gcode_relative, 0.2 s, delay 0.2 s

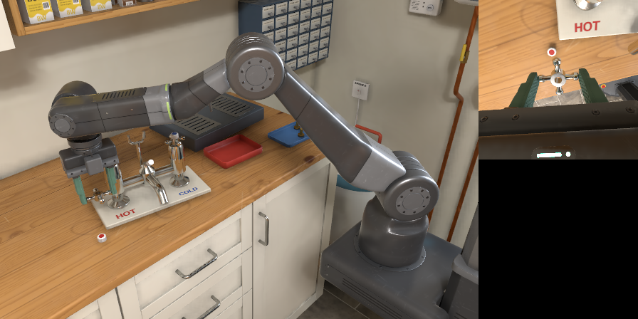R 545 483 137, 0 -1 -100, -19 -98 1, 58. Camera -264 785 708, 63 -58 -52, -68 -73 -2

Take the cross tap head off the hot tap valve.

G91 G1 X-15.7 Y14.3 Z-39.9 A0.0 B0.0 C0.0 S48.2
